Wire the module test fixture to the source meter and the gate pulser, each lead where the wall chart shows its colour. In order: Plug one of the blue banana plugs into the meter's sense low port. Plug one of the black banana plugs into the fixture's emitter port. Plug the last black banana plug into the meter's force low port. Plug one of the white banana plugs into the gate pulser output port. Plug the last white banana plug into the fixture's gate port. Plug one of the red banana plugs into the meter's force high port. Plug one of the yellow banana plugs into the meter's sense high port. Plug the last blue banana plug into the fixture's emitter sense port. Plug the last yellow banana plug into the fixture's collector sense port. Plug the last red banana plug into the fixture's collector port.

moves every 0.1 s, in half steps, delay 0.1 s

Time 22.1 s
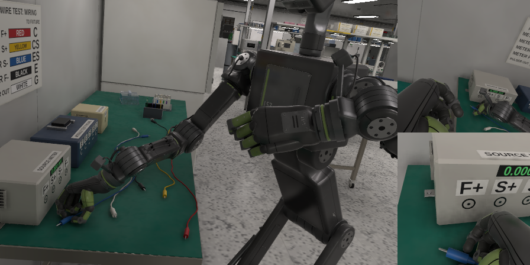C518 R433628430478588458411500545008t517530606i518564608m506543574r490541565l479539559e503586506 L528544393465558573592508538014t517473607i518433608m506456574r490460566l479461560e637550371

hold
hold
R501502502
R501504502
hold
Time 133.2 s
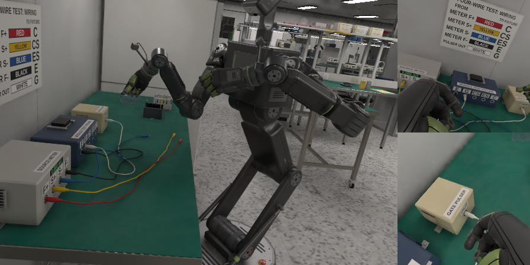C518 R431576580448576460473530591014t518526606i517568608m507544574r490540566l478539560e505587609 L516544509465558573592508538014t517473607i518433608m506456574r490460566l479461560e625549488

R505504476511470497500e483502516
R503504474512466495500e480500517
R504504472512464495500e479498517
R505504474514464496500e476496518
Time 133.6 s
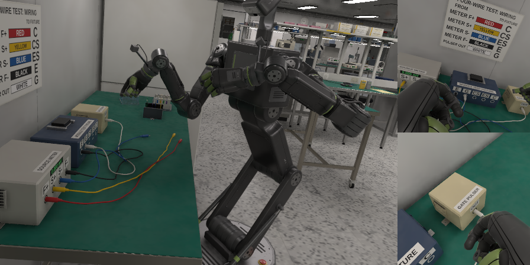C518 R432577575459580456455524586014t518526606i517568608m507544574r490540566l478539560e501587612 L516544509465558573592508538014t517473607i518433608m506456574r490460566l479461560e625550488

R505506474514464496500e474496519
R505504474511464497500e471494521
R505506476511464497500e474492519
R506508479512466495500e480492513
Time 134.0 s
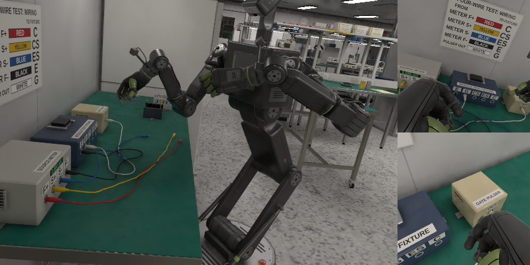C518 R434579568474586456433517573014t518526606i517568608m507544574r490540566l478539560e496586616 L516544509465558573592508538014t517473607i518433608m506456574r490460566l479461560e625550488

R508508479514466496500
R507508481514466496500
R509510482514464496500
R509510484512464495500
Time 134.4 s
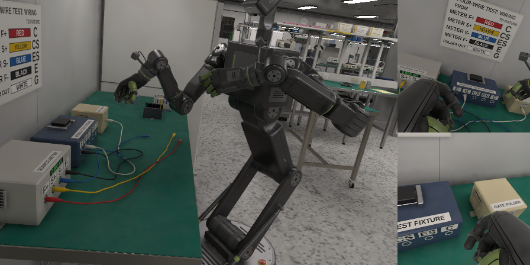C518 R436581564486591460419513557014t518526606i517568608m507544574r490540566l478539560e492585618 L516544509465558573592508538014t517473607i518433608m506456574r490460566l479461560e625550488

R510510486512466495500
R510512488514466496500
R511514491514466496500
R511514491514466496500
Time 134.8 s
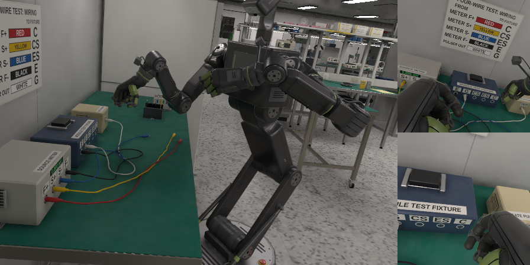C518 R438585560502595469406512532014t518526606i517568608m507544574r490540566l478539560e490584619 L516544509465558573592508538014t517473607i518433608m506456574r490460566l479461560e625549488

R510514493514466496500e474488519
R512514495514466496500e459480532
R511514497512466495500e458478536
R513514500512464493500e461476533
